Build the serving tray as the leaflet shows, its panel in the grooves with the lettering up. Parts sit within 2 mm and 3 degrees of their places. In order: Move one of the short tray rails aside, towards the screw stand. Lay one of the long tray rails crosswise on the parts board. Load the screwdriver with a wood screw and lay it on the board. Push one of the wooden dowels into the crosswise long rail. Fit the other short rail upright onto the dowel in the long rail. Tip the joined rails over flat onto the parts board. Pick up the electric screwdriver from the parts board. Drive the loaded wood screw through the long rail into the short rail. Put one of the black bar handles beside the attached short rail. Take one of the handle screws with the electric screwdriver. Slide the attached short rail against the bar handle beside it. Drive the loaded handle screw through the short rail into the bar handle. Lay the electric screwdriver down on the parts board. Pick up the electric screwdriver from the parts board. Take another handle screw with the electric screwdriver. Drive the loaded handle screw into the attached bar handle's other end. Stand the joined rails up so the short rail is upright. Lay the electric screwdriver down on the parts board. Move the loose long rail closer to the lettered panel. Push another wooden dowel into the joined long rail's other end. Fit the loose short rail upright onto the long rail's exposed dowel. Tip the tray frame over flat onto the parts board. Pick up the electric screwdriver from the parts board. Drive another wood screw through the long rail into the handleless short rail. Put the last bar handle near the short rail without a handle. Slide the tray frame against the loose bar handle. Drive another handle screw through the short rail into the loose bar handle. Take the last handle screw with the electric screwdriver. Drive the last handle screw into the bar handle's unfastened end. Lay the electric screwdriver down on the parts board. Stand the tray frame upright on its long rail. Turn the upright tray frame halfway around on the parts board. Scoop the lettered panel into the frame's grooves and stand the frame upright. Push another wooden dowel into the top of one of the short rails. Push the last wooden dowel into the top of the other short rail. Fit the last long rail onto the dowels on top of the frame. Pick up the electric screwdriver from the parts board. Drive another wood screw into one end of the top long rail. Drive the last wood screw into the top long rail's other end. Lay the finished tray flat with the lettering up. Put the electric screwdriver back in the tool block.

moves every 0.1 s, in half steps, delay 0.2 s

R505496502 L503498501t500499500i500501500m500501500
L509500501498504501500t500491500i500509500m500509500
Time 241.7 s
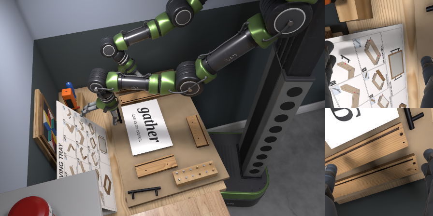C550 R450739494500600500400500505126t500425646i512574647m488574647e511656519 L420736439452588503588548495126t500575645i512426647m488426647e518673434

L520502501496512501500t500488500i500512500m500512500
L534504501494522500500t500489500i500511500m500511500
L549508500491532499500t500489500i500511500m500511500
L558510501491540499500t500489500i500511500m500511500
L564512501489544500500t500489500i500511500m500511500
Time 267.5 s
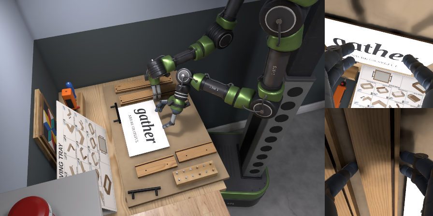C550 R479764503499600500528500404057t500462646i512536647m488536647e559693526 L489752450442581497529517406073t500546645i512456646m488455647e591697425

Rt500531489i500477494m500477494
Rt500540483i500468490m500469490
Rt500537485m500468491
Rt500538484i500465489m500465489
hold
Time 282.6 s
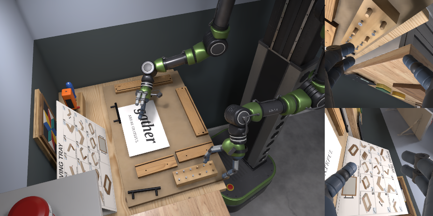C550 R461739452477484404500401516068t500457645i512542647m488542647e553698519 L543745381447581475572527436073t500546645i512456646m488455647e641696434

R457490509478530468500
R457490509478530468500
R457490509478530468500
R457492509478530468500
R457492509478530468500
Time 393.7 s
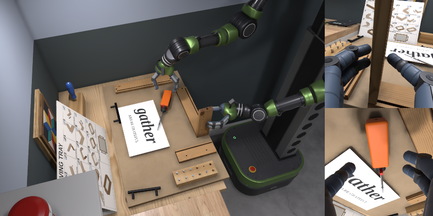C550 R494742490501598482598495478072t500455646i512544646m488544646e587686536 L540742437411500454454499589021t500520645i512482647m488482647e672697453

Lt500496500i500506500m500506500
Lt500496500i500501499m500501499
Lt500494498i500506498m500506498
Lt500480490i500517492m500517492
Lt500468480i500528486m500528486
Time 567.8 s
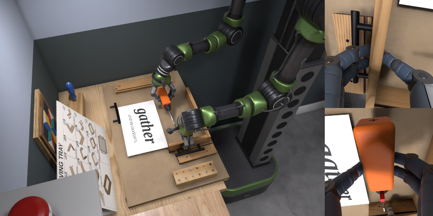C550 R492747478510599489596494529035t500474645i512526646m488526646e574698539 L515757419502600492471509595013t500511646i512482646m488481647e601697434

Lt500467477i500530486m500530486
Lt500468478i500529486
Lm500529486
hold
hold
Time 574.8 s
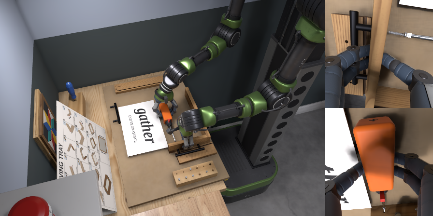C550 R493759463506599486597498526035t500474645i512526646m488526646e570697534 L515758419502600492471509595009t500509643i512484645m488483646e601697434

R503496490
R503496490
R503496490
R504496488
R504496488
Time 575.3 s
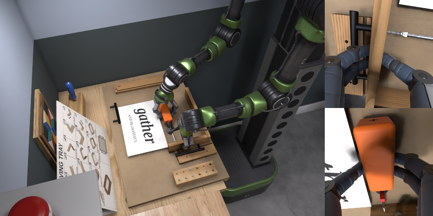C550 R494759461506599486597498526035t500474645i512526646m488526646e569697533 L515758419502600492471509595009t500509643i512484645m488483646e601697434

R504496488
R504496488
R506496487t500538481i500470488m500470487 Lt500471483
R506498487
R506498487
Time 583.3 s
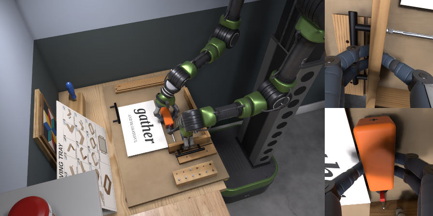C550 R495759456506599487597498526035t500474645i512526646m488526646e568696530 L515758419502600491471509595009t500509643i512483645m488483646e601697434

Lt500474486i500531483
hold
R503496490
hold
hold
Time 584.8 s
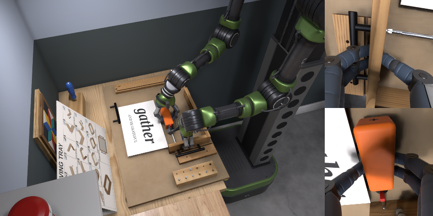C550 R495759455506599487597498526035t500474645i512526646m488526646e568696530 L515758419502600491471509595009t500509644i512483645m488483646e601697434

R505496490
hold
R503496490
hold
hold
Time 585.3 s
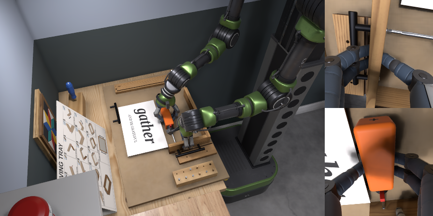C550 R495759455506599487597498526035t500474645i512526646m488526646e568696530 L515758419502600491471509595009t500509644i512483645m488483646e601697434

hold
hold
hold
hold
hold
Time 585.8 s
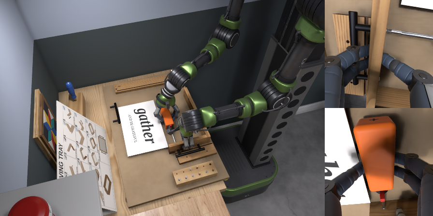C550 R495759455506599487597498526035t500474645i512526646m488526646e567696530 L515758419502600491471509595009t500509644i512483645m488483646e601697434

R503494490
Li500532482m500532482
hold
R503496490
hold
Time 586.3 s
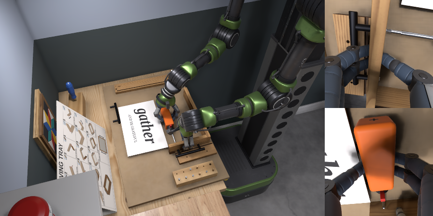C550 R495759455505599487597498526035t500474645i512526646m488526646e568696530 L515758419502600491471509595009t500509644i512483645m488483646e601697434

hold
hold
hold
R503496490
hold
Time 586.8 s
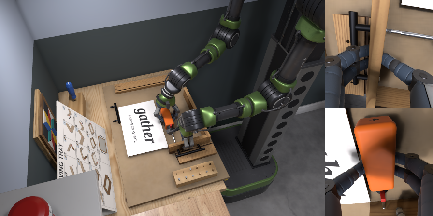C550 R495759455505599487597498526035t500474645i512526646m488527646e568696530 L515758419502600491471509595009t500509644i512483645m488483646e601697434

hold
hold
hold
hold
hold
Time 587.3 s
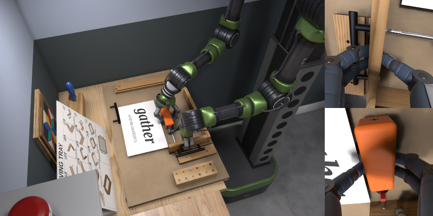C550 R495759455505599487597498526035t500474645i512527646m488527646e568696530 L515758419502600491470509595009t500509644i512483645m488483646e601697434

hold
hold
hold
hold
hold
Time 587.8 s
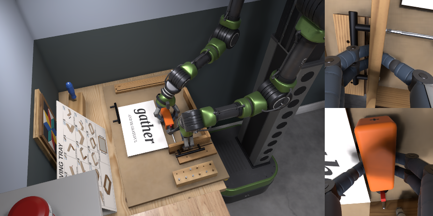C550 R495759455505599487597498526035t500475645i512527646m488527646e568696530 L515758418502600491470509595009t500509644i512483645m488483646e601697434

hold
hold
hold
hold
hold
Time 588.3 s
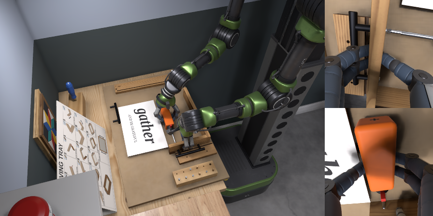C550 R495759455505599487597498526035t500475645i512527646m488527646e568696530 L515758418502600491470509595009t500509644i512483645m488483646e601697434

hold
hold
hold
hold
hold
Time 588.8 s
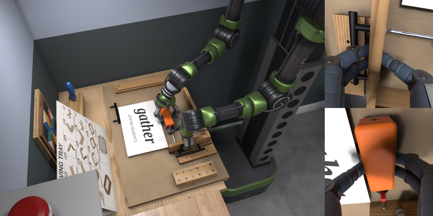C550 R495759455505599487597498526035t500475645i512527646m488527646e568696530 L515758418502600491470509595009t500509644i512483645m488483646e601697434

hold
hold
hold
hold
hold
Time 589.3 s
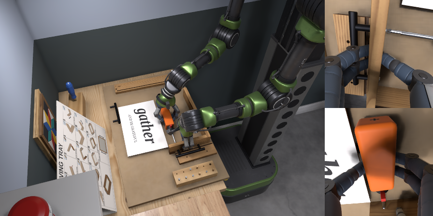C550 R495759455505599487597498526035t500475645i512527646m488527646e568696530 L515758418502600491470509595009t500509644i512483645m488483646e601697434

hold
hold
R499496504
R498496518
R493492534
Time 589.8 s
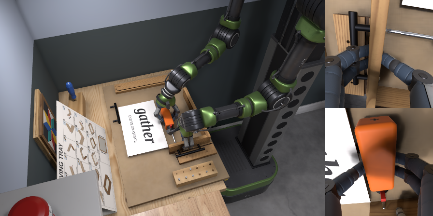C550 R495759455505599487597498526035t500475645i512527646m488527646e568696530 L515758418502600491470509595009t500509644i512483645m488483646e601697434

R489486546 L502504506
R488470551
R490454548
R492434532 L502506506
R496422518
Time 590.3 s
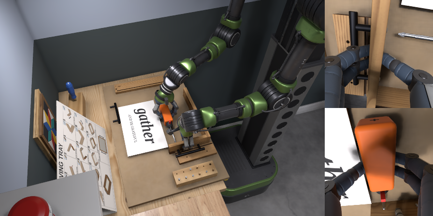C550 R493755462506599486597498526035t500475645i512527646m488527646e570697534 L515758419502600492471509595009t500510644i512484645m488483645e601697434

R498426507
R501438502
R501462502
hold
R501492502
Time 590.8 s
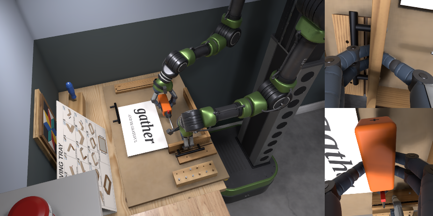C550 R492743464506599486597498526035t500475645i512527646m488527646e570697534 L515758419502600492471508595009t500510644i512484645m488483645e601697434

hold
hold
R478494497501506496500
R450490492500510489500
R416486485502516482500t500536482i500468487m500468487
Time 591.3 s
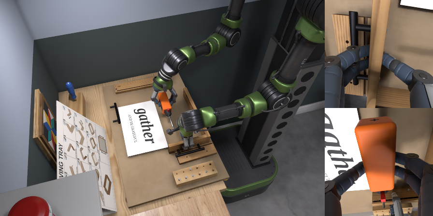C550 R492742464506599487597497525035t500475645i512527646m488527646e569697534 L515758419502600492471509595009t500510644i512484645m488483645e601697434

R393482479503520478500
R382480478505524477500
R384478478505524477500
R402480482504520482500
R426482488501514485500
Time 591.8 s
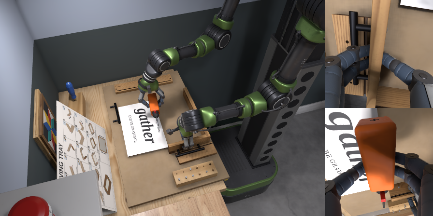C550 R474740461518598487598484513035t500475645i512527646m488527646e548689520 L515758419502600492471509595009t500510644i512484645m488483645e601697434

R456488495501508491500
L503504503
hold
hold
hold
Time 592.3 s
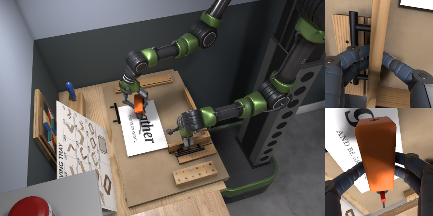C550 R462737458525596487597475505035t500475645i512527646m488527646e537682515 L515758419502600492471509595009t500510644i512484645m488483645e601697434

L503500503
hold
hold
hold
L506496504499502504500
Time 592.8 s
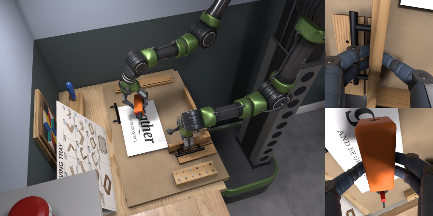C550 R462737458525596487597475505035t500475645i512527646m488527646e537682515 L515758419502600492471508595009t500510644i512484645m488484645e601697434

L506490506497502510500
L505482509495500517500
L498474511492500524500
L485470518491500529500
L472468523490502531500
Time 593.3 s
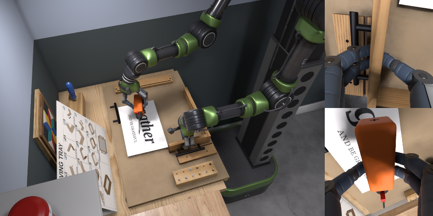C550 R462738458525596487597475505035t500475645i512527646m488527646e537682515 L515757419496599491471508595009t500510644i512484645m488484645e606698436

L466468525490500531500
L469470526490500531500
L483468523490500531500
L498470518490500531500
L514470514491498533500
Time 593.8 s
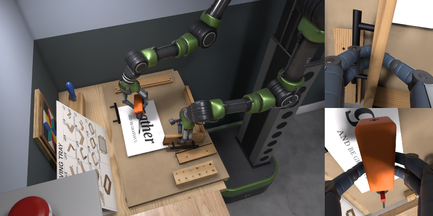C550 R462737458525596487597475505035t500475645i512527646m488527646e537682515 L509751423475596484470508595009t500510644i512485645m488483646e613698438

L523474511491498533500
L529476511491498533500
L531476510490498531500
L531478510490498531500
L531478510490498531500
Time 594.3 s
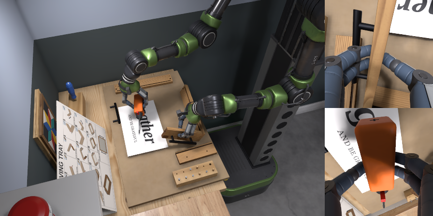C550 R462737458525596487597475505035t500475645i512527646m488527646e537682515 L511745426454586479469506595009t500510644i512485645m488483646e628697442

L531480510491498533500
L533482509491498533500
L536484511490498531500
L536486511490498531500
L536488511488498532500
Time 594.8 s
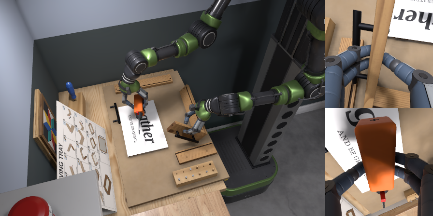C550 R462737458525596487597475505035t500475645i512527646m488527646e537682515 L517741428436572474467505594009t500510644i512485645m488483646e644692446

L536490511489498534500
L536492511490500531500
L538494512490500531500
L538494512490500531500
L538496512490498531500
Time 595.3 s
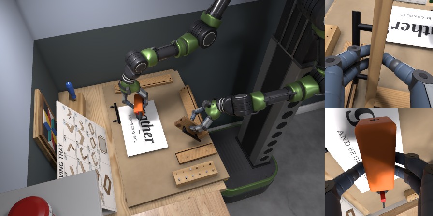C550 R462737458525596487597475505035t500475645i512527646m488527646e537682515 L523739430422554470466503594009t500510644i512485645m488484646e656687447

L538498510490498531500
L538500510488498532500
L538502510488498532500
L536504511488498532500
L535506509490498531500
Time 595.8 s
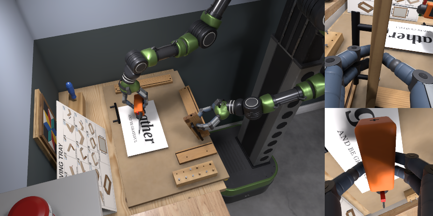C550 R462737458525596487597475505035t500475645i512527646m488527646e537682515 L530738432412533467465502594009t500510644i512485645m488484645e664682446

L532506508491498529500
L530508506492500526500
L525508506492498524500
L521508505493498522500
L518506504493498517500
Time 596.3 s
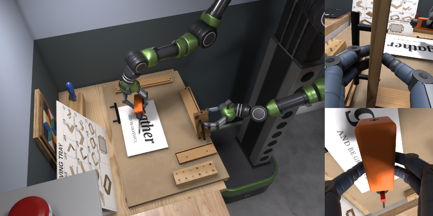C550 R462737458525596487597475505035t500475645i512527646m488527646e537682514 L537739434407513465465500594009t500510644i512484645m488484645e665682443

L514506504495498515500
L511504502
L506502500498498507500
hold
hold
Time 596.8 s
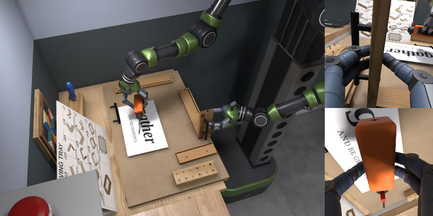C550 R462737458525596487597475505035t500475645i512527646m488527646e537682514 L540740434407501464464499593009t500511644i512485645m488484645e664683439

L500500500
hold
Lt500471484
hold
L503498501
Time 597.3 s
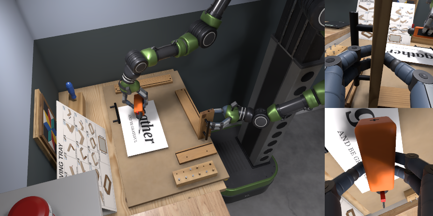C550 R462737458525596487597475505035t500475645i512527646m488527646e537682515 L540740434407500464464499593009t500511645i512485645m488485645e663683438

hold
hold
L500498500
L503498501
hold
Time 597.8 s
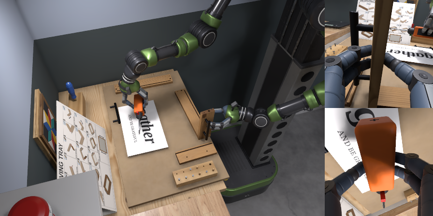C550 R462737458525596487597475505035t500475645i512527646m488527646e537682514 L540740434407500464464499593009t500511645i512485645m488485645e664683438

hold
Rt500536483i500468486
hold
Lt500484493i500516493m500516493
Lt500501500i500501500m500501500
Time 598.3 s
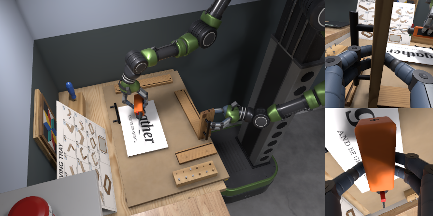C550 R462737458525596487597475505035t500475645i512527646m488527646e537682514 L541740434407500464464499593009t500511645i512485645m488485645e664683437

Lt500502500i500499500m500499500
Lt500502500i500497500m500497500
Lt500503500i500497500m500497500
Lt500510500i500492500m500492500
Lt500512500i500493501
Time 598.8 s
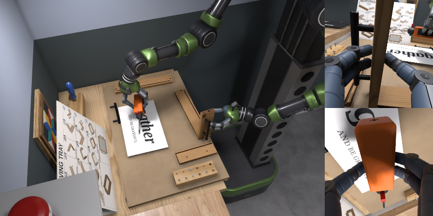C550 R462737458525596487597475505035t500475645i512527646m488527646e537682514 L541740434407500464464499593015t500515645i512483645m488482646e664683437

Lt500508500i500496501m500496501
hold
hold
hold
hold
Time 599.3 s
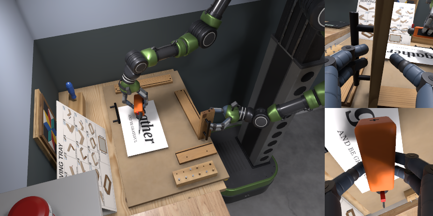C550 R462737458525596487597475505035t500475645i512527646m488527646e537682515 L541740434407500464464499593032t500525645i512476646m488476647e664683437

hold
hold
L501500504
hold
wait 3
L506498504502502493500
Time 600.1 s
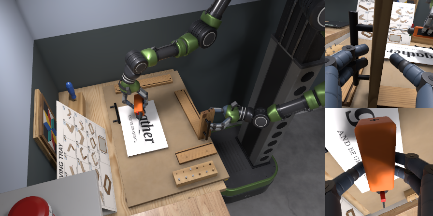C550 R462737458525596487597475505035t500475645i512527646m488527646e537682515 L540740435407500464464499593032t500525645i512477646m488476647e663683436

L513498506505502483500
L522496509510500473500
L529496511511500466500
L533494514514500461500
L535494515515500459500e541462449
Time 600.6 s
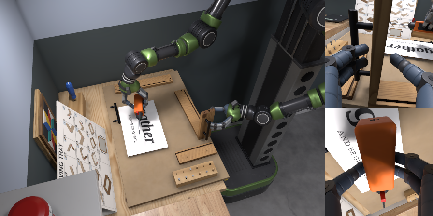C550 R462737458525596487597475505035t500474645i512527646m488527646e537682515 L543740436407513465464499593032t500525645i512477646m488476647e668679433

L533494514514500463500e533466456
L530496513514500467500e526472472
L525496510511500471500e522478484
L522494509510500473500e520482495
L520494508508498476500
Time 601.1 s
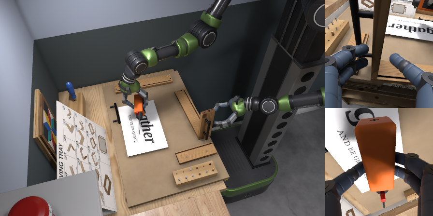C550 R462737458525596487597475505035t500474645i512527646m488527646e537682514 L549740438414540468465499594032t500525645i512477646m488476647e675672425

L520496508509498478500
L520498508509500478500
L518498508508500480500
L515500505505500483500
L510500505
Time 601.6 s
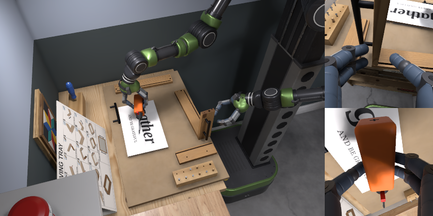C550 R462737458525596487597475505035t500474645i512527646m488527646e537682514 L553739439422555471464499593032t500525645i512477646m488476647e679670427

hold
hold
hold
hold
B500503500
B501511500
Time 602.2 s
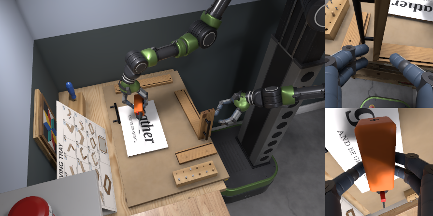C550 R462737458525596487597475505035t500475645i512527646m488527646e537682514 L554740440424558471464500593032t500525645i512477646m488476647e679669428

B503523500
L505500496502500499500 B505535501
L505502490i500499500 B506545501
B507552501
B507557500
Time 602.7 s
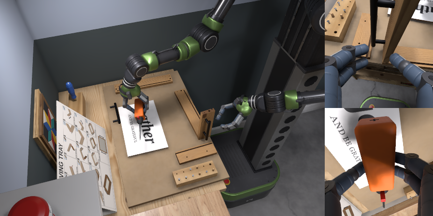C550 R464737446525596487597475505035t500474645i512527646m488527646e539682501 L556739427424559471464500593032t500525645i512477646m488476647e682669416

B507560501
L501498504 B507559501
B507555501
B507549500
B506541500
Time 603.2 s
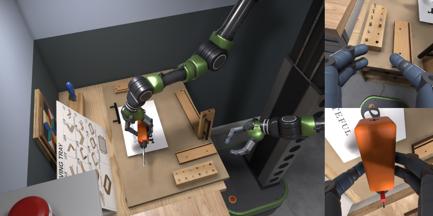C550 R470737411525596487597475505035t500474645i512527646m488527646e544682471 L562740393424559471464499593032t500525645i512476646m488476647e687669386

B504531501
B502519501
hold
R503494508498500501500
R501496508
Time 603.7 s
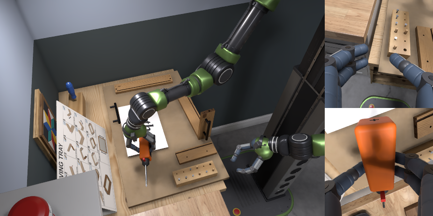C550 R471737400525596487597475505035t500474645i512527646m488527646e546682457 L564740381424559471464499593032t500525645i512476646m488476647e689669372

hold
hold
hold
R503496497
hold
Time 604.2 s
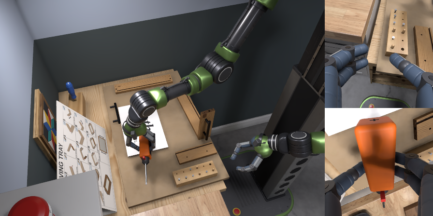C550 R471738401525596487597475506035t500474645i512527646m488527646e546682457 L563740383425559471464500593032t500525645i512476646m488476647e689669373

hold
hold
hold
hold
hold
